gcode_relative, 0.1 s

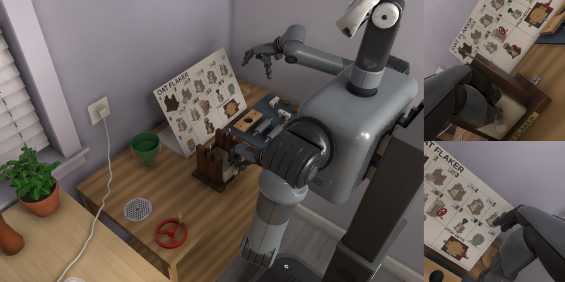R 559 -311 271, 15 1 -99, 99 8 15, 96, tips 17 -13 122, 29 106 123, 6 107 125, -13 40 67. L 398 -10 76, 37 23 -90, -93 10 -36, 1, tips 17 -38 123, 24 -56 125, 6 -56 125, -14 -43 57. Base. Camera -179 725 1090, 50 -52 -69, -72 -69 0

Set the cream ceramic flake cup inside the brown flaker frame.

T2 G91 G1 X0.0 Y0.0 Z0.0 A0.0 B0.0 C0.0 S9.9
T2 M100 (thumb) 0.0 4.4 0.1
T2 M100 (index) 1.0 -4.1 0.0
T2 M100 (middle) 0.0 -6.1 0.0
T2 M100 (ring) -0.2 0.3 1.4
